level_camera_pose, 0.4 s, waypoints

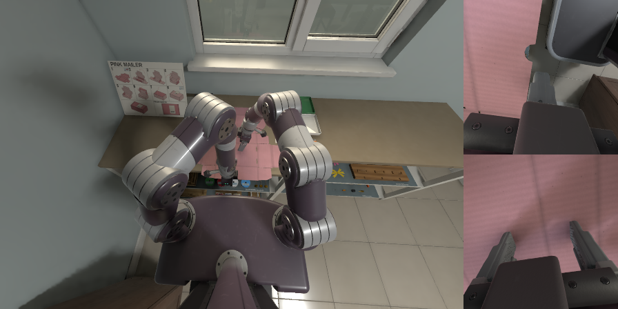R 51 736 493, -20 98 1, 5 0 100, 80. L -19 747 265, 0 100 0, -6 0 -100, 0. Base. Camera 754, 0 87 49, 100 0 0
R513684373480598501505500600080 L495687316500600500494500400000 B500500500

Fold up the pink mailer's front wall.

R513688373479598502505499600080 L495688317500600500495500400000
